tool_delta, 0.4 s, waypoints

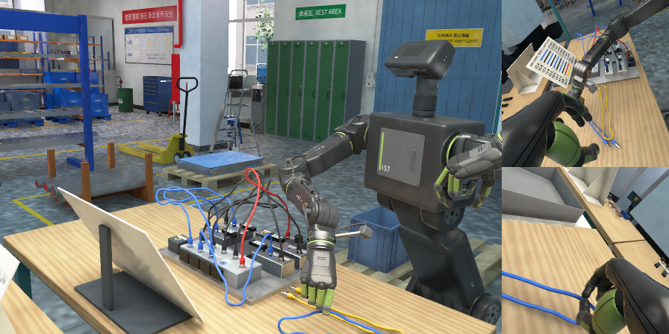R 178 540 914, -1 100 -9, -15 -9 -98, 0, tips 17 37 107, 19 51 108, 6 45 63, -10 41 57, -22 42 51. L 437 265 890, 8 97 23, 93 1 -36, 35, tips 15 -22 124, 24 -72 126, 6 -72 125, -10 -40 66, -22 -39 59. Base. Camera 612, 1 23 97, 100 -3 0

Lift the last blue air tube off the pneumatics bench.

R496500490498500499501t501508496i501493495m500500500r500502499l500500500 L500500500t500501500m500500500r500500500l500500500 B500500500
